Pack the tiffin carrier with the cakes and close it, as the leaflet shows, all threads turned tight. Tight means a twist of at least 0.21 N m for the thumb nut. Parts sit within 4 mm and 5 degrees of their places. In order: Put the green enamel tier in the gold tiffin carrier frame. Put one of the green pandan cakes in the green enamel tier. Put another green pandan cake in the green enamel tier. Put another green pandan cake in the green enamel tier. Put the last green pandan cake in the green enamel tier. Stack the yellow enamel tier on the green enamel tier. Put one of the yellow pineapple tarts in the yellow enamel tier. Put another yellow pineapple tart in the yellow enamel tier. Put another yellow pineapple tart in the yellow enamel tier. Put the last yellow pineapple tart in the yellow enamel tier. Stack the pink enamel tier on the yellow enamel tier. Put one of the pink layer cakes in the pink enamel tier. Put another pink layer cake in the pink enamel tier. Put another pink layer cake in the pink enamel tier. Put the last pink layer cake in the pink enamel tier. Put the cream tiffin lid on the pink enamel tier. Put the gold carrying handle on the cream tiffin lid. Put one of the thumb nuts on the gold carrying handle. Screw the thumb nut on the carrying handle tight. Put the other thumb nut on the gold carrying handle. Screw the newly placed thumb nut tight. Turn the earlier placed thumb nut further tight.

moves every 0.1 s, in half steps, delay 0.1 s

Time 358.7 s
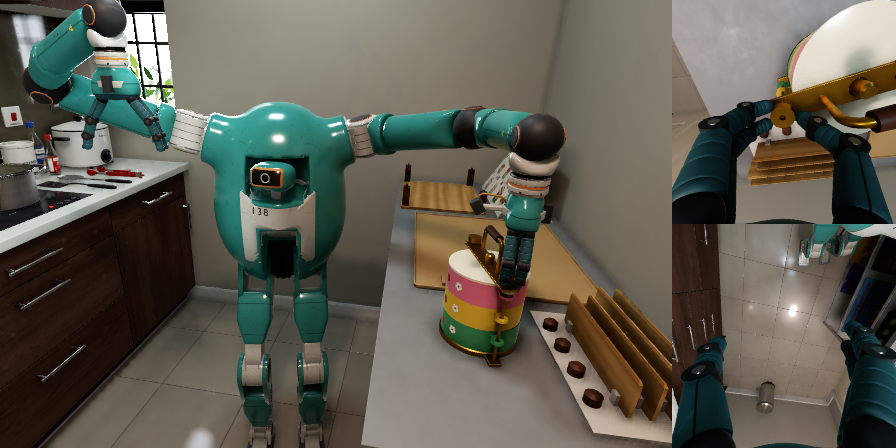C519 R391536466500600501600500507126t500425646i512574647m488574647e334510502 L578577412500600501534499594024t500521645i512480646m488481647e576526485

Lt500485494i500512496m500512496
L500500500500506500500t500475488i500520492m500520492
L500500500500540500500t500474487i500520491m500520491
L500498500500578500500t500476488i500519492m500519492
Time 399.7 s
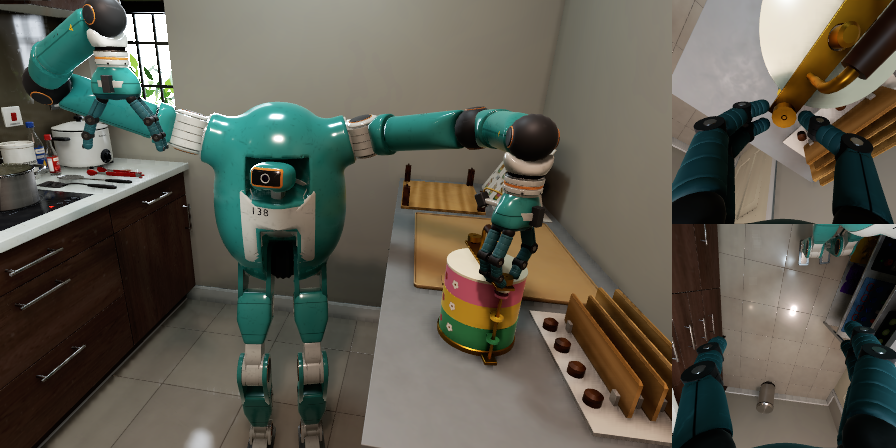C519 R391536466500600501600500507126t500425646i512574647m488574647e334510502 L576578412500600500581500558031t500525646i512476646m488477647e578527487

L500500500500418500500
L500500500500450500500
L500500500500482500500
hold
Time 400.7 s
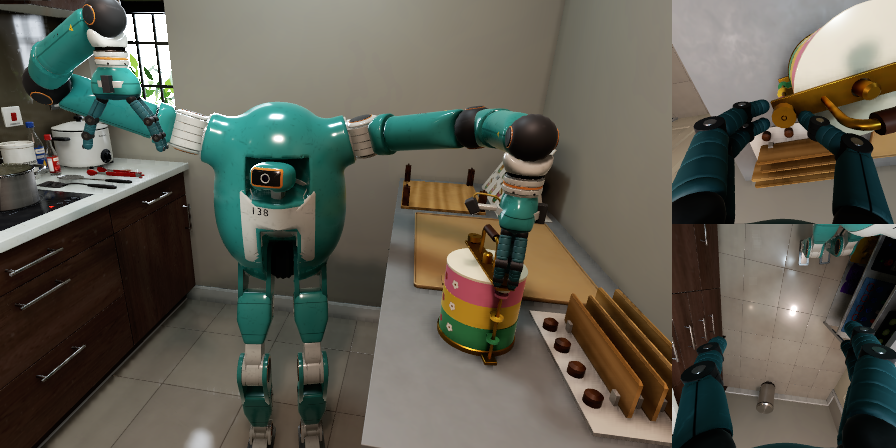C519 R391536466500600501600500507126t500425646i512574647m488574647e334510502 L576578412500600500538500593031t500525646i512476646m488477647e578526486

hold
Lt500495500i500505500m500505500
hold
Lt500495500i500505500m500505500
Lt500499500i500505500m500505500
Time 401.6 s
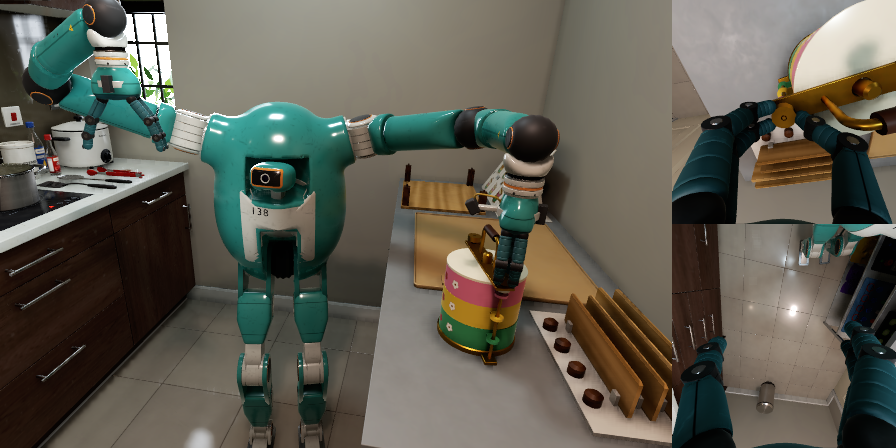C519 R391536466500600501600500507126t500425646i512574647m488574647e334510502 L576578412500600500538500593018t500519645i512484645m488484646e578527486

Lt500469483i500522491m500522490
hold
Lt500469483i500522490m500523490
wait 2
L499498497499516502500
L499498497500532500500
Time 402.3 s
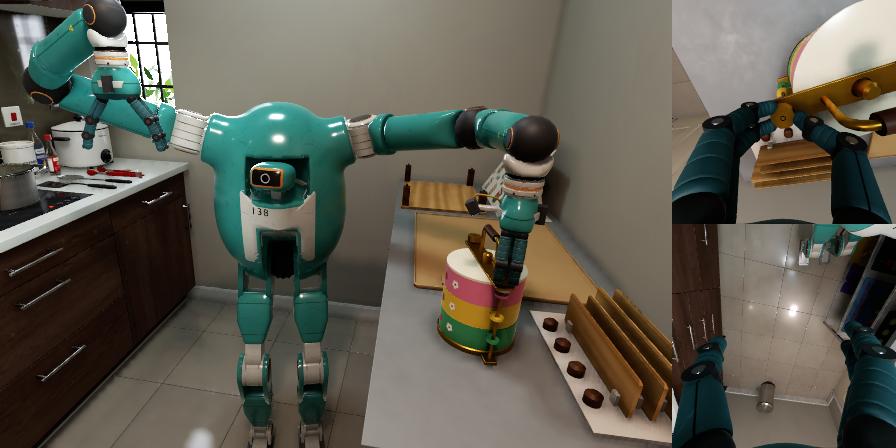C519 R391536466500600501600500507126t500425646i512574647m488574647e334510502 L576578413500600500538500593015t500517644i512485645m488485645e578527487

L499498497500540500500
L499498497500538500500
L497498498500526500500t500470483m500521490
hold
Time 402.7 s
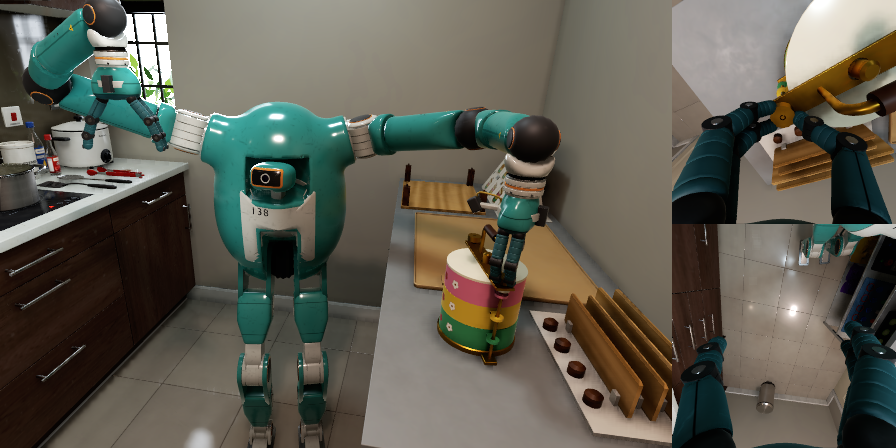C519 R391536466500600501600500507126t500425646i512574647m488574647e334510502 L577578413500600500559500581016t500517644i512484645m488486645e578527487

hold
hold
L498498499500520500500
L498498499500536500500
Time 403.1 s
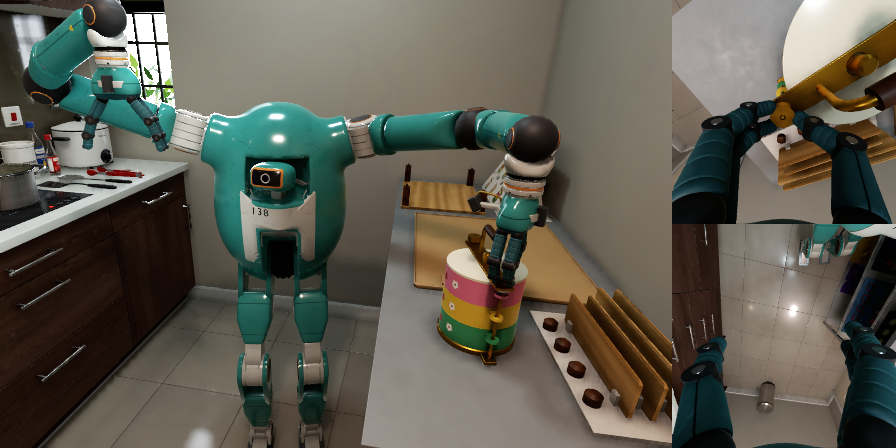C519 R391536466500600501600500507126t500425646i512574647m488574647e334510502 L576578412500600500562500578016t500518644i512484645m488486645e578527486

L498498499500542500500
L498498499500540500500
L498498499500526500500
Li500526488
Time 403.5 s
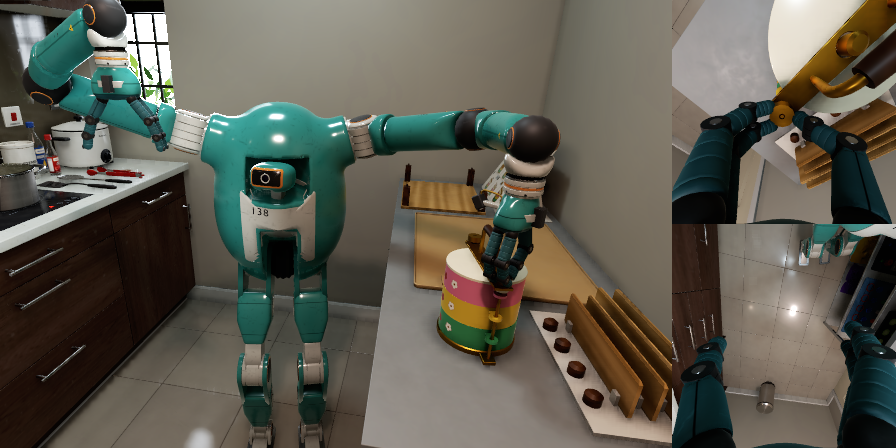C519 R391536466500600501600500507126t500425646i512574647m488574647e334510502 L576578412500600500581500559016t500517644i512482646m488487645e578527486

L498498503500502500500t500471484i500527488m500517492
hold
hold
L499498502500516500500
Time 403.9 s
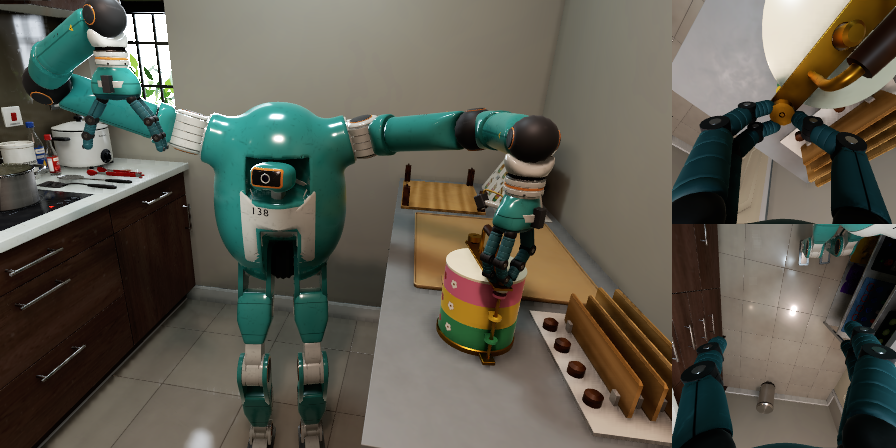C519 R391536466500600501600500507126t500425646i512574647m488574647e334510502 L576578412500600499583500555014t500516644i512482646m488489644e578527486

L499498502500532500500
L498500503500538500500
L500500504501534498500t500473486i500529487m500513494
L501500505503522499500t500476487i500529487m500510495
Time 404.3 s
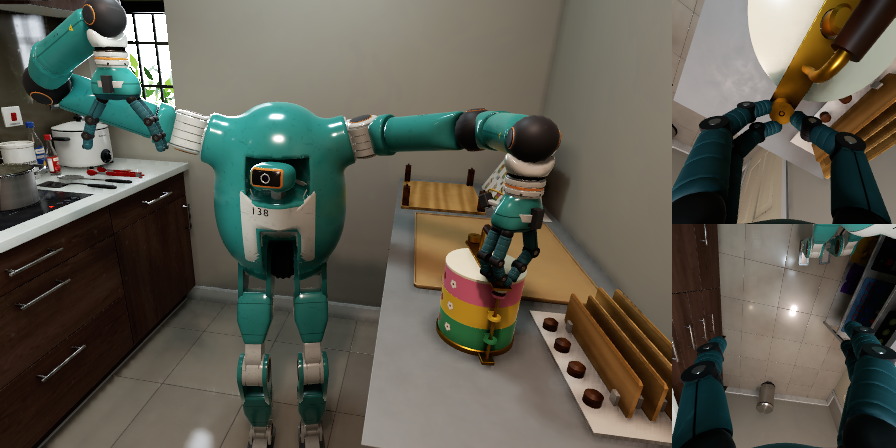C519 R391536466500600501600500507126t500425646i512574647m488574647e334510502 L576578411499600499592501538012t500515643i512480646m488492644e578528486

Lt500478489i500529488m500504499
Lt500480490i500527488m500502499
Lt500481491i500528488m500501500
Lt500486494i500522492m500501500
L498502508t500495498i500508498
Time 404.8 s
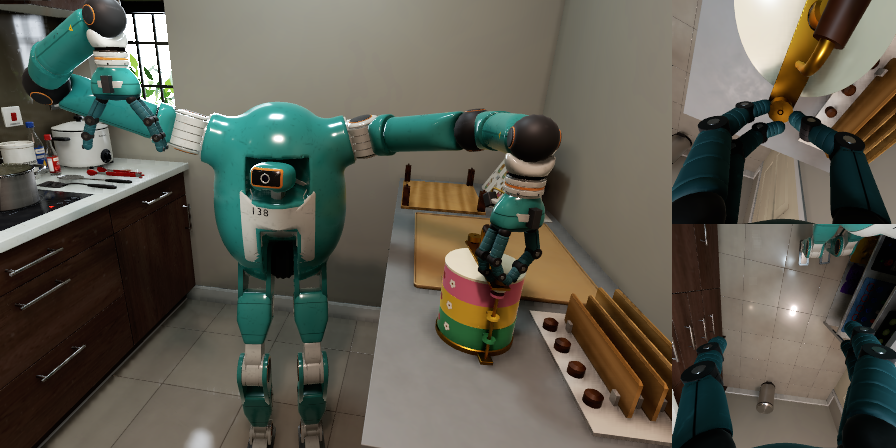C519 R391537466500600501600500507126t500425646i512574647m488574647e334510502 L576578411499600499596501529010t500514643i512479647m488494643e577528486

L493498508t500501500i500499500m500499500
L495474509t500502500i500498500m500498500
L499446509500498500500t500503500i500497500m500496500
L502420520500492500500t500504500i500496500m500496500
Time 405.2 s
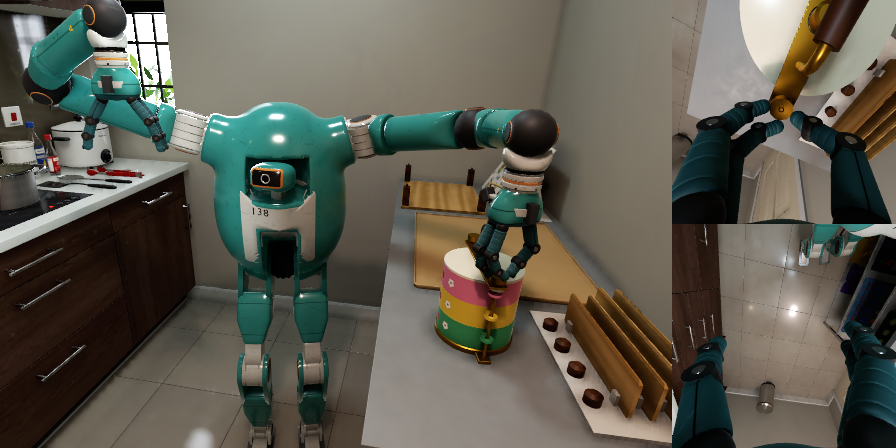C519 R391537466500600501600500507126t500425646i512574647m488574647e334510502 L575574412500600500596501529014t500516644i512477647m488493643e577527486

L503410534501484498500t500506501i500497500m500488502
L501424559501474498500t500506501i500500499m500487503
L503452584502468501500t500505502m500488503e545470576
L507476600502466501500t500504501i500501500
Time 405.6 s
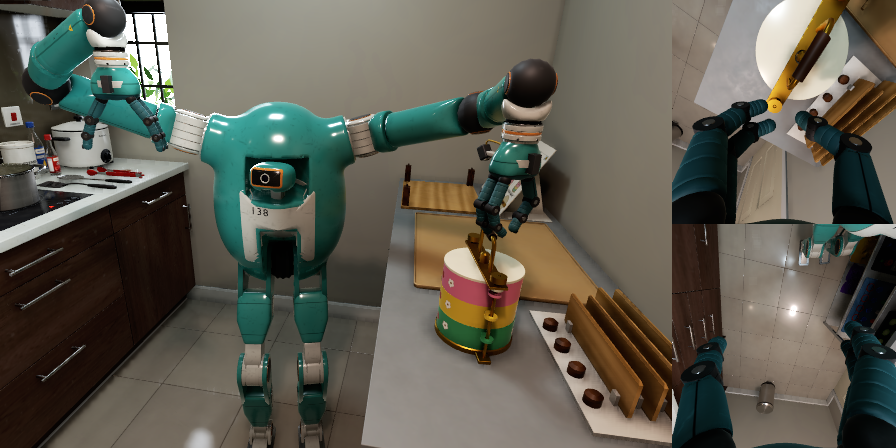C519 R391537466500600501600500507126t500425646i512574647m488574647e334510502 L575557422500600499590500543027t500522645i512475647m488482645e580519492

L506492606502466501500m500496501
L505506608502466501500
L504514605501464503500
L503538591501464503500
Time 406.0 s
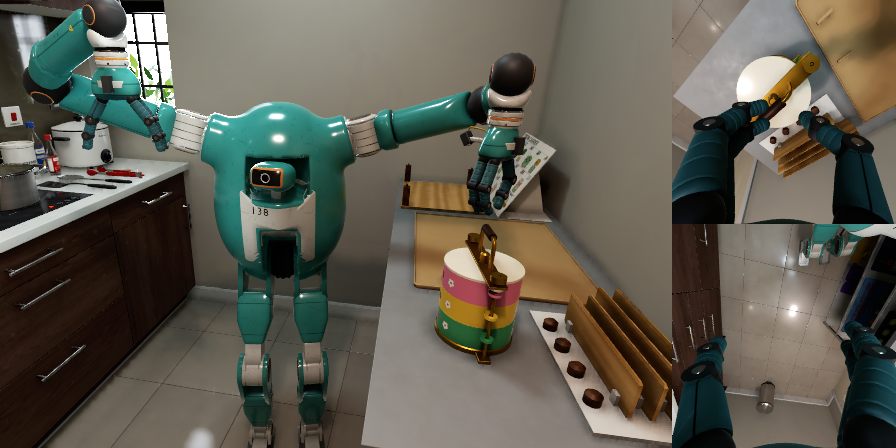C519 R391537466500600501600500507126t500425646i512574647m488574647e334510502 L577556445501600499577500564032t500525645i512475647m488476647e591516513

L503560572502468501500
L502566543503480502500
L501554517502490501500
L500532504
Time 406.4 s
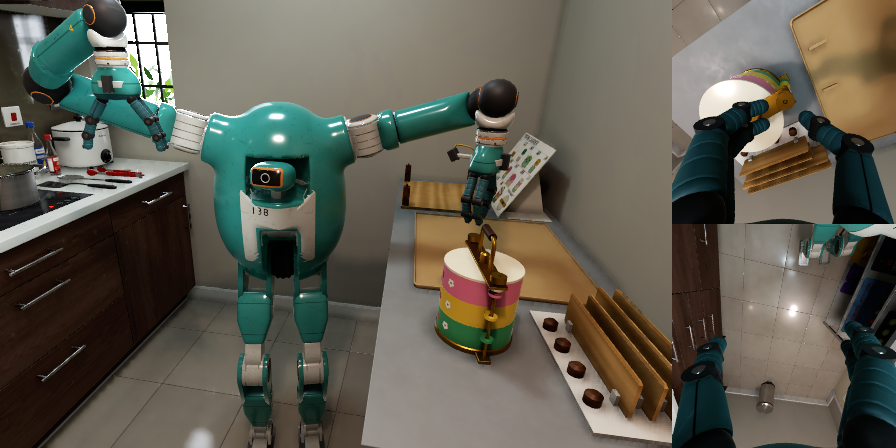C519 R391536466500600501600500507126t500425646i512574647m488574647e334510502 L577568458500600500562500578032t500525645i512475647m488476647e596517529

hold
hold
hold
L501516498499504502500
